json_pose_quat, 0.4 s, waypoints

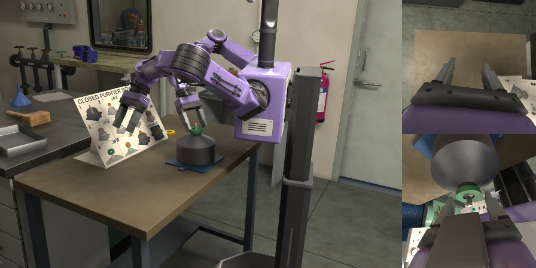R 300 72 1004, -47 31 -83, -56 -83 0, 72. L 481 332 1065, 23 51 -83, 92 -40 0, 62. Base. Camera -102 1406 1471, 26 -90 -34, -96 -28 2
{"right": {"position": [0.300, 0.072, 1.004], "rotation": [0.084, -0.915, 0.278, 0.280], "gripper": 0.072}, "left": {"position": [0.481, 0.332, 1.065], "rotation": [0.159, -0.800, -0.523, -0.246], "gripper": 0.062}, "base": [0.000, 0.000, 0.000]}

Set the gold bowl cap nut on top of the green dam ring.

{"right": {"position": [0.331, 0.040, 1.030], "rotation": [0.082, -0.912, 0.321, 0.242]}}
